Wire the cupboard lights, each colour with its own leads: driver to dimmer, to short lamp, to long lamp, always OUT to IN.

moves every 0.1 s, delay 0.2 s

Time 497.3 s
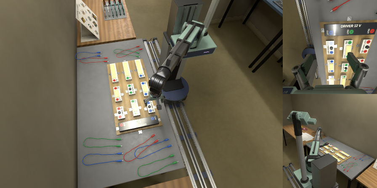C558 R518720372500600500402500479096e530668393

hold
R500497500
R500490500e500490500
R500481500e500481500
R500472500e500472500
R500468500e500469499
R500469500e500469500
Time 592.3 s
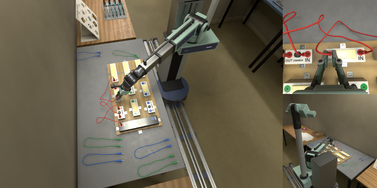C558 R453753403449585489480500598012e500702426

R499512500
R499514500
R499514500
R499513500
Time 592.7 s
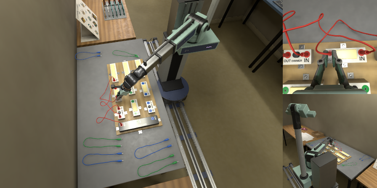C558 R453754403448585489480500598012e500704426

hold
hold
R499504500
R499498500
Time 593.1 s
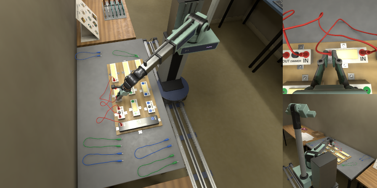C558 R453755403447584489480500598012e500704426

R499497500
hold
hold
hold
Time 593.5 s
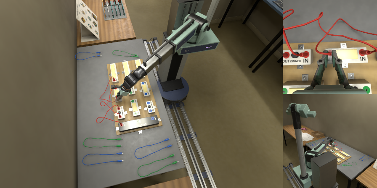C558 R453755403449585490480500598012e500703426

R500500500
hold
hold
hold
R500500500500500500500
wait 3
R500500500500500500510
R500500500500500500508
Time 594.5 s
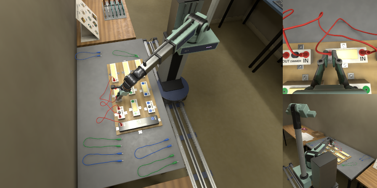C558 R453755403449585490480500598012e500703426

hold
hold
R501498500
R505489501
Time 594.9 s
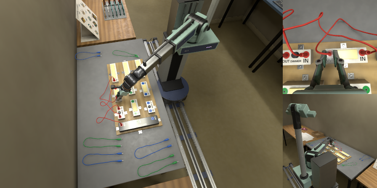C558 R453755403449585490480500598020e499703426

R511479500500500499500
R522473494502499494500
R533472484503499488500
R545477472505498481500
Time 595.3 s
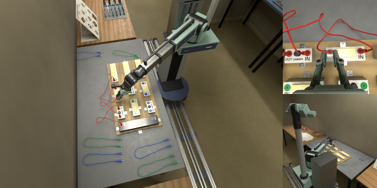C558 R455750403450586490480500598020e501699426

R553483461507498477529
R558490453507498475500
R560494449508498474500
R561498447508498474500
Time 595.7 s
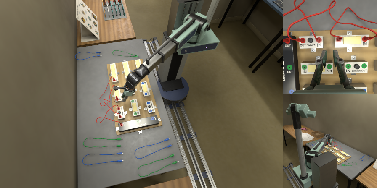C558 R470744392470595494478499598026e504689414

R560500448508498474500
R555501451507498475500
R548502457506498478500
R532501471504499485500
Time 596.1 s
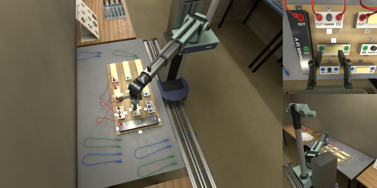C558 R490744374500600503475497597049e505687395

R518501484
hold
hold
hold
